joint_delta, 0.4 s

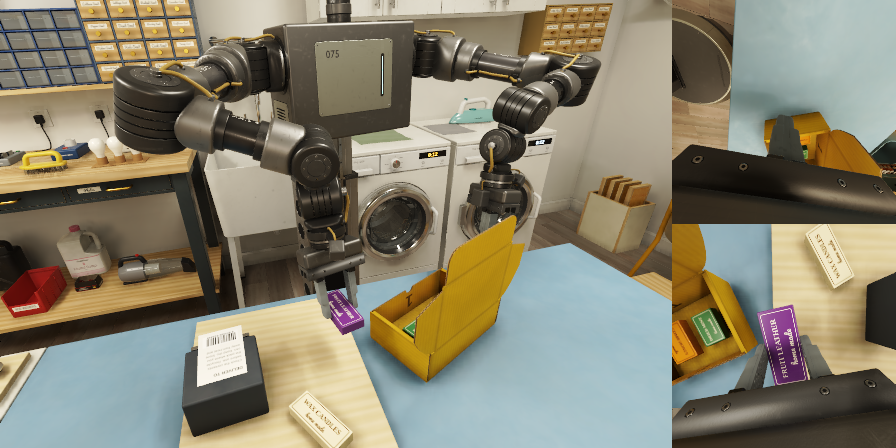R joints 86 38 -110 113 -65 -26 -19, 504 -252 877, 27 1 -96, 1 -100 0, 44. L joints 80 30 -97 112 -70 -18 70, 476 139 894, 13 -18 -97, 98 -13 15, 0. Torso joints 783. Base. Camera 963 -462 1304, -81 37 -45, 44 90 -5

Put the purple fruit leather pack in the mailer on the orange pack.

R495335512428479513543498 L501498500501498500503500 B500500500
